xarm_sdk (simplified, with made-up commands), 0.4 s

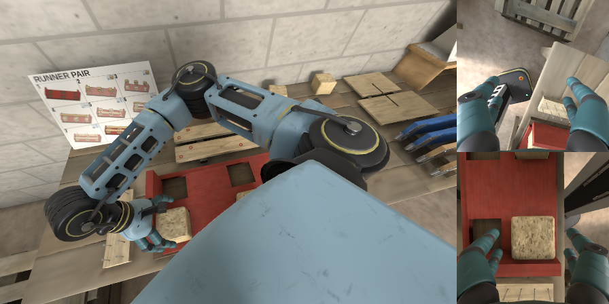R 282 5 98, -19 -28 -94, -82 57 0, 103, tips 19 -59 131, 19 60 131, -19 60 131, -19 -60 131. L 344 364 158, 0 -1 -100, 96 -27 0, 103, tips 19 59 131, 19 -59 131, -19 -59 131, -19 59 131. Base. Head -48 57. Camera 99 -50 585, 36 -40 -84, -74 -67 0
right.set_servo_cartesian([282.4, 5.0, 97.8, -179.7, -19.8, -124.7])
right.set_gripper_position(783)
right.move_thumb(18.7, -59.4, 130.9)
right.move_index(18.6, 59.6, 131.2)
right.move_middle(-18.6, 60.4, 130.7)
right.move_ring(-18.6, -59.8, 130.9)
left.set_servo_cartesian([344.3, 364.0, 157.8, 179.9, 0.3, 74.6])
left.set_gripper_position(782)
left.move_thumb(18.6, 59.4, 131.1)
left.move_index(18.6, -59.5, 131.3)
left.move_middle(-18.6, -59.4, 131.3)
left.move_ring(-18.6, 59.4, 131.3)
base.move(0.0, 0.0, 0.0)
head.move(-48.0, 57.3)

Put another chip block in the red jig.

right.set_servo_cartesian([282.2, 4.9, 123.6, -179.8, -20.2, -124.6])
right.move_thumb(18.7, -59.2, 131.0)
right.move_index(18.6, 59.4, 131.3)
right.move_middle(-18.6, 59.7, 130.6)
right.move_ring(-18.6, -58.9, 130.9)
left.set_servo_cartesian([344.4, 364.1, 157.8, 179.9, 0.2, 74.6])
left.set_gripper_position(779)
left.move_thumb(18.6, 60.1, 131.0)
left.move_index(18.6, -59.2, 131.4)
left.move_middle(-18.6, -60.2, 131.3)
left.move_ring(-18.6, 59.7, 131.4)
base.move(0.1, 0.0, 0.0)
